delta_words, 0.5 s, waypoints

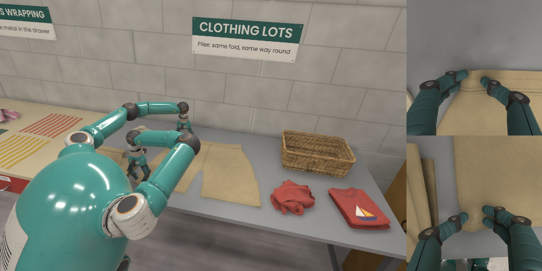R -284 810 903, 0 100 0, 97 0 -23, 23, tips 0 -19 145, 12 22 146, -12 22 146. L -84 809 1294, 4 98 21, 97 1 -23, 28, tips 0 19 146, 12 -19 147, -12 -32 146. Base. Camera 828, 2 52 85, 100 -4 0

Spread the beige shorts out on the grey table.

R left 1 down 2 tipaway 0 close 13t500507500i500494500m500493500 L down 4 away 1 tipaway 0 close 13t500490500i500509500m500500501 B500500500
